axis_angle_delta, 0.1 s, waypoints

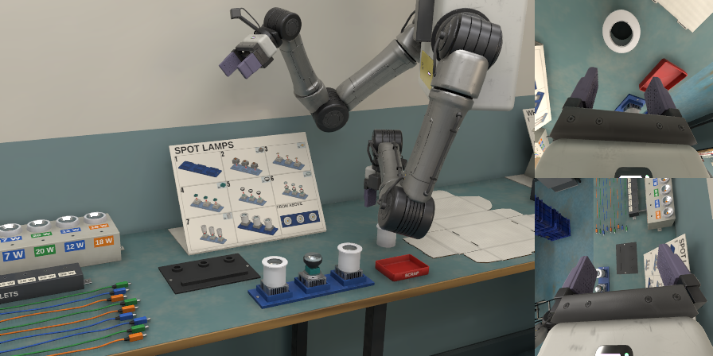R 555 7 493, 63 50 -60, 56 -82 -10, 94. L 166 -51 128, 0 0 -100, -74 68 0, 73. Base. Camera 323 1626 746, 9 -95 -31, -100 -10 1

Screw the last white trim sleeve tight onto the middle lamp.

right position: 0.0 0.0 0.0
left position: -1.3 -2.8 -0.6; rotation: 0.01 0.00 1.00 9.4
base: 0.1 0.0 0.0
